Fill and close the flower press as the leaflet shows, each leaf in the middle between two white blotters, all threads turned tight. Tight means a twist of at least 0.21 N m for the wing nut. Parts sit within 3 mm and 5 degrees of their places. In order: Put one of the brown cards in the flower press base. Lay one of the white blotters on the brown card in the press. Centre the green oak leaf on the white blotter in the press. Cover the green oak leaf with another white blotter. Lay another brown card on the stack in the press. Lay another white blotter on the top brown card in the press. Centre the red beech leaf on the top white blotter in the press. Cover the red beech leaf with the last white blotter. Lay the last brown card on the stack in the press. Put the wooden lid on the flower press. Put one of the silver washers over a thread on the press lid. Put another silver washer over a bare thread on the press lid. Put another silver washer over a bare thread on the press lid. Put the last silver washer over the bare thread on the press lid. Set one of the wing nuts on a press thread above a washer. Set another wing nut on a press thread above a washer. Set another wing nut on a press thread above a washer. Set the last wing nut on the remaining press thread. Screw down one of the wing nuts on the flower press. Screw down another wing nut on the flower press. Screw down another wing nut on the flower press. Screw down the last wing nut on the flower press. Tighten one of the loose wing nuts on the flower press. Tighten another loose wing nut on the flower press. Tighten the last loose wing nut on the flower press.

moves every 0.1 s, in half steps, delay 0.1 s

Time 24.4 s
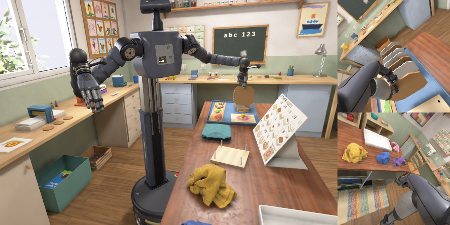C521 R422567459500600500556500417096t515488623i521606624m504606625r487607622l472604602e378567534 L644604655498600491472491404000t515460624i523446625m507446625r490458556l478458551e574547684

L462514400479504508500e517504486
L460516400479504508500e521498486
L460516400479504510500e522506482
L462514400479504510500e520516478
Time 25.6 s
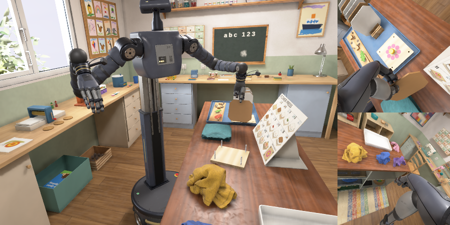C521 R422567459500600500556500417096t515488623i521606624m504606625r487607622l472604602e378567534 L617612589478584450470446422000t515460624i524446625m507446625r490457556l478458551e587558667

L462518400477506508500
L462516400479504508500
L460516400479504508500
L460516398479504508500
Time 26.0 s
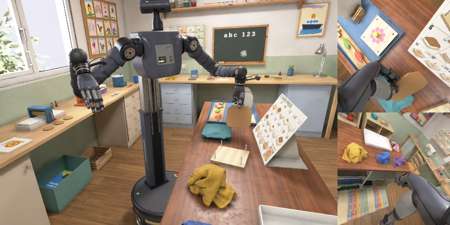C521 R422567459500600500556500417096t515488623i521606624m504606625r487607622l472604602e378567534 L608614567471574439471433432000t515460624i524446625m507446625r490457556l478458551e587568655

L462518400479504508500
L462516400477504508500e476550433
L460516400477504508500
L460518400479504508500
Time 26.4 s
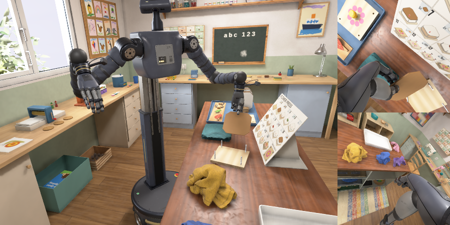C521 R422568459500600500556500417096t515488623i521606624m504606625r487607622l472604602e378567534 L599617544465561429473421445000t515460624i524446625m507446625r490457556l478458551e584579641

L461518402479504508500
L463522410481502508500
L468528420485502505500
L472536435492502503500
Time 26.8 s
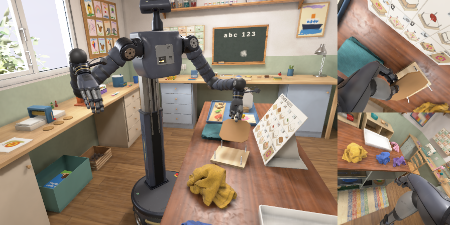C521 R421567459500600500556500417096t515488623i521606624m504606625r487607622l472604602e378567534 L590620524460549423477413457000t515460624i524446625m507446625r490457556l478458551e578587627

L477540450494500501500
L482536462
L488530475
L495518487
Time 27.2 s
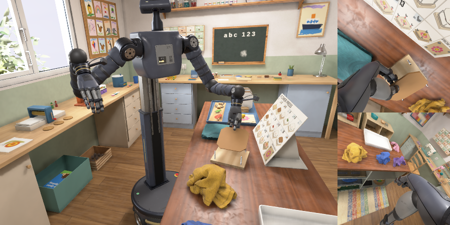C521 R421567459500600500556500417096t515488623i521606624m504606625r487607622l472604602e378567534 L585627513459546421477411460000t515460624i524446625m507446625r490457556l478458551e574590618

hold
Li499506498m499508496
hold
hold
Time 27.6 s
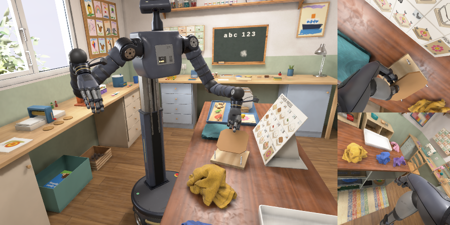C521 R421567459500600500556500417096t515488623i521606624m504606625r487607622l472604602e378567534 L585629512459546421477411460000t515460624i524446625m506446625r490457556l478458551e573590616

hold
L497520494498502502500
L493538489496504504500
L491550487496504504500
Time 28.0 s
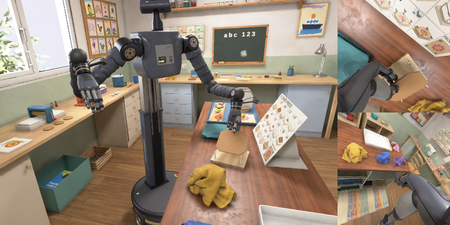C521 R421567459500600500556500417096t515488623i521606624m504606625r487607622l472604602e378567534 L584631511458545421478411461000t515460624i524446625m506446625r490457556l478458551e573591616

L493552487496502504500
L495548489494500503500
L498542496491500505500
L500536500489500507500
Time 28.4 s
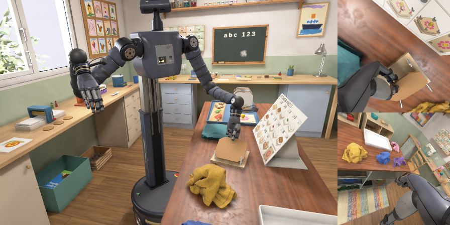C521 R421568459500600500556500417096t515488623i521606624m504606625r487607622l472604602e378567534 L583641509456540420480408466000t515460624i524446625m506446625r490457556l478458551e569592613

L502532504485500507500
L505530507483498508500
L505528507485498509500
L506518505491500505500
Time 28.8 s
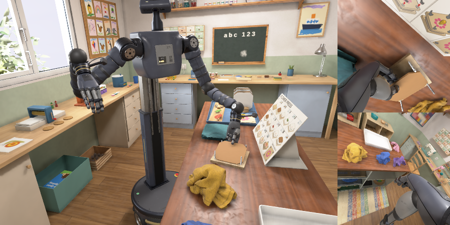C521 R421567459500600500556500417096t515488623i521606624m504606625r487607622l472604602e378567534 L583647509454528416485404475000t515460624i524446625m506446625r490457556l478458551e567593615

Lt501489496i499505498m499506497
L500502500t500496499i499502499m500502499
L500500500t500501500i500499500m500499500
L500500500t500502500i500498500m500498500
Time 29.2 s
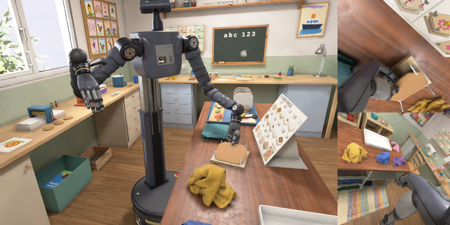C521 R421567459500600500556500417096t515488623i521606624m504606625r487607622l472604602e378567534 L583648510453526415487403478000t515461624i524445625m506446625r490457556l478458551e566594615

L504500504t500503500i500497500m500497500
L512498519t500503500i500496500m500497500e512494521
L521494534i500496500m500497500r500501501l500501501
L517498532511500495500m500498500r500501502
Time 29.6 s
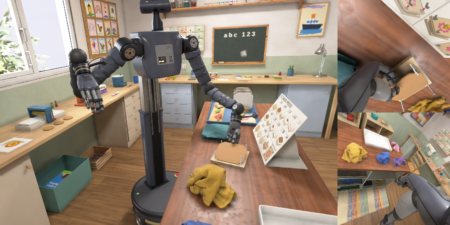C521 R421568459500600500556500417096t515488623i521606624m504606625r487607622l472604602e378567534 L584647512454526415487403478008t515464624i524441625m506442625r490457556l478458551e567593617

L510504517521500490500l500501501
L504506502528500485500t500501500m500499500r500500502l501502503
L503508494532500485500r500501506l501501505
L501510494529500487500t500501500r500500504l501501503
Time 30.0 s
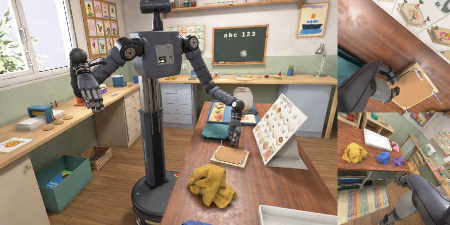C521 R422567459500600500556500417096t515488623i521606624m504606625r487607622l472604602e378567534 L586648516456543421479410463011t515465624i524440625m506440625r490458558l478460553e570592618

L499510494525500488500t500501500i499500500r500500502l500500502
L495508489515500491500r500500502l500500502
L493506485
Lr500500502
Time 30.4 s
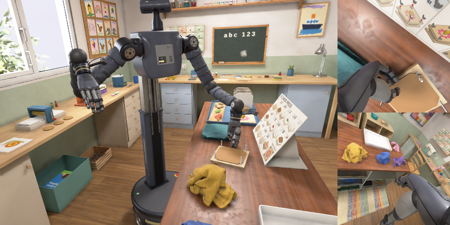C521 R421567459500600500556500417096t515488623i521606624m504606625r487607622l472604602e378567534 L586649514460557428473418450012t515466624i523440625m506440625r490459563l478461557e571591612

L500502498r500500502l501500502
L505492507
L509480515
L510460519r500501501
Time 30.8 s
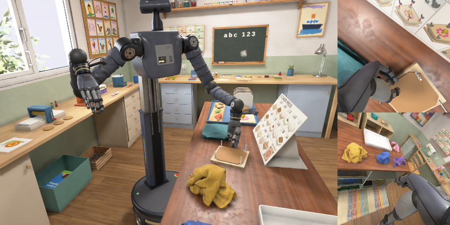C521 R421568459500600500556500417096t515488623i521606624m504606625r487607622l472604602e378567534 L586648514460557428473418450012t515466624i523440625m506440625r490459565l479461559e571591611

L510444517
L509440513
L509448511
L505460509
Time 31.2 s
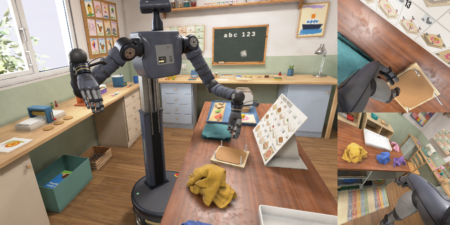C521 R421567459500600500556500417096t515488623i521606624m504606625r487607622l472604602e378567534 L588636518460557428473418450012t515466624i523440625m506440625r490460566l479461559e574590616

L505474507
L504488502e512494503
L502498500
hold
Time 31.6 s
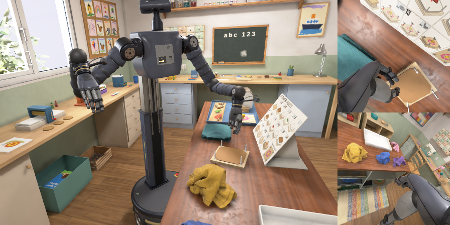C521 R421568459500600500556500417096t515488623i521606624m504606625r487607622l472604602e378567534 L588631519460557428473418450012t515466624i523440625m506440625r490460566l479461559e576589617

hold
L510494523504500498500t500501500i500499500m500499500
L521486548508498497500
L533476574513496495500
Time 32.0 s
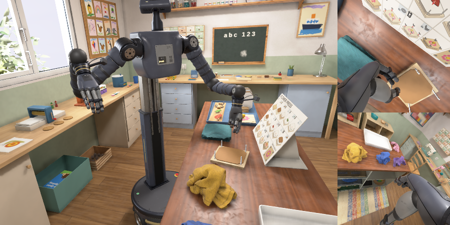C521 R421568459500600500556500417096t515488623i521606624m504606625r487607622l472604602e378567534 L589630522461559429472419448013t515467624i523439625m506439625r490460566l479461559e577588618

L537472592515496495500
L541470598517496494500
L541470598517496494500
L541468598517498494500e529458569
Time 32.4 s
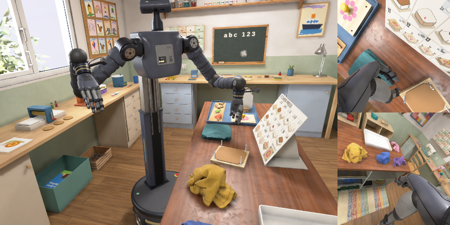C521 R422567459500600500556500417096t515488623i521606624m504606625r487607622l472604602e378567534 L598624541466568435470427439014t515467624i523439625m506439625r490460566l479461559e581584631

L541468598517498494500e527452569
L541470596517496496500e524452567
L541470598517496496500
L541470598517496494500
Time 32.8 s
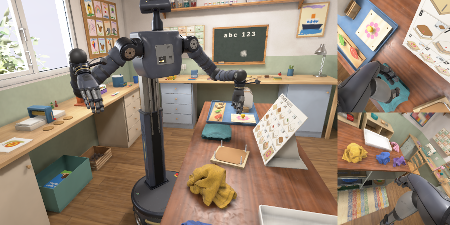C521 R421568459500600500556500417096t515488623i521606624m504606625r487607622l472604602e378567534 L606617563471577443469436430014t515467624i523439625m506439625r490460566l479461559e587575646

L541470596517496494500
L541470598517496494500
L541470598517498494500
L541476598519496494500e506424561
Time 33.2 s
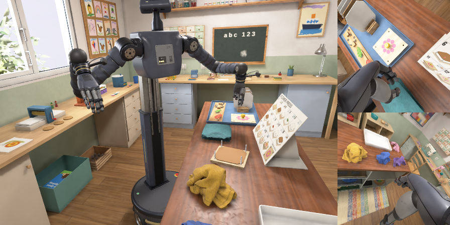C521 R422567459500600500556500417096t515488623i521606624m504606625r487607622l472604602e378567534 L615610585477584452468447422014t515467624i523439625m506439625r490460566l479461559e589563660

L541482598519496494500e499430556
L542490601517496494500
L542498603517496494500
L542502603519496494500
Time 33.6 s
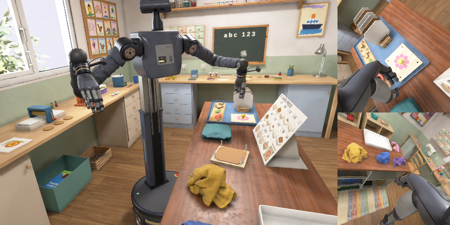C521 R422567459500600500556500417096t515488623i521606624m504606625r487607622l472604602e378567534 L624606606482591462468458415014t515467624i523439625m506439625r490460566l479461559e587551672

L544504603519496492500
L544506603519496492500
L542508603519496492500e475486526
L542506603519494492500e476494522
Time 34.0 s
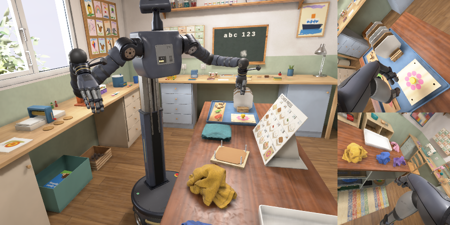C521 R421567459500600500556500417096t515488623i521606624m504606625r487607622l472604602e378567534 L633606629488596474469471410014t515467624i523439625m506439625r490460566l479461559e580550679

L542506603519494494500
L542508603519496494500
L542508603519496492500
L542508605519496492500
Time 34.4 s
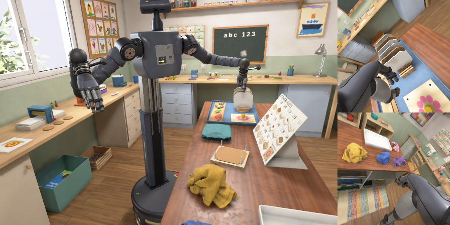C521 R421567459500600500556500417096t515488623i521606624m504606625r487607622l472604602e378568534 L642607651493599486470485406014t515467624i523439625m506439625r490460566l479461559e575548683

L542508601517496492500e486512503
L536516588515496493500e488524495
L527528569513496495500
L516538542508498497500
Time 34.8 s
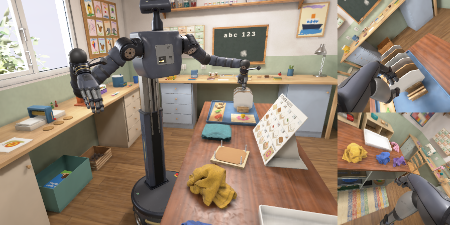C521 R421567459500600500556500417096t515488623i521606624m504606625r487607622l472604602e378567534 L650609671498600497473496404014t515467624i523439625m506439625r490460566l479461559e572550684

L508538517
L504526502502500498500
hold
hold
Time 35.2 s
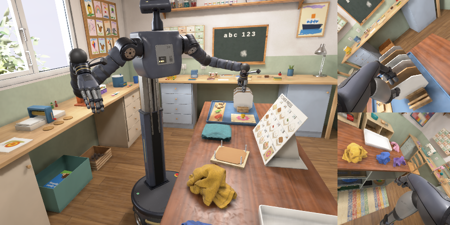C521 R422567459500600500556500417096t515488623i521606624m504606625r487607622l472604602e378567534 L652614675499600500473500404014t515467624i523439625m506439625r490460566l479461559e573551683

L500504500
L500506500
L500518502
L500530504500498498500
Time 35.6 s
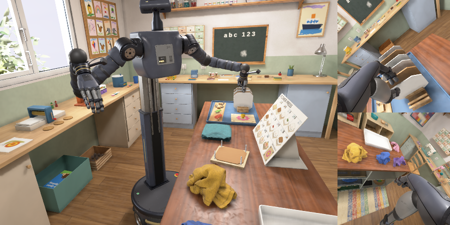C521 R421567459500600500556500417096t515488623i521606624m504606625r487607622l472604602e378567534 L652615675499600500473500404014t515467624i523439625m506439625r490460566l479461559e572552683

L500534504
L502530502
L502520500
hold
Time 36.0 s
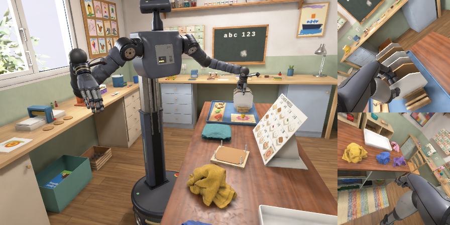C521 R421567459500600500556500417096t515488623i521606624m504606625r487607622l472604602e378567534 L652621676500600500474500403013t515467624i523439625m506440624r490460566l479461559e572554682

Lm500498501
Lt500497500i500504500m500502501
Lt500496500i500505500m500503501
Li500505500m500504500
Lt500496500i500505500m500505500
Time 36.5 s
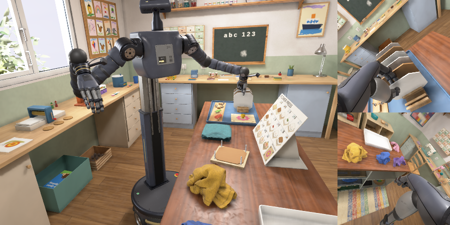C521 R421567459500600500556500417096t515488623i521606624m504606625r487607622l472604602e378567534 L652621676500600500474500403008t515465624i523442625m506442625r490460566l479461559e572554681

Li500505500m500505500
Lt500497500i500505500m500505500
Lt500499500i500501500m500501500
Lt501493497i499503498m500502498r500500499l500500499
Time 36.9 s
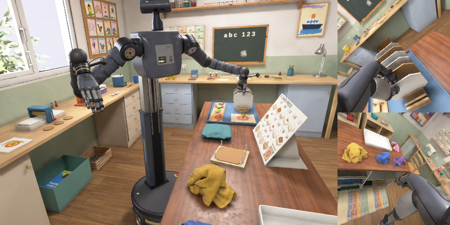C521 R422567459500600500556500417096t515488623i521606624m504606625r487607622l472604602e378567534 L652621676500600500474500403000t515463624i524447626m506447626r490460566l479461559e572554682

Lt501486495i499505497m500505496r500500497l500500497
Lt502483494i498507497m499507496
L500500500t502485494r500500497l501499497
L500486500i498508497m499508496r500500497
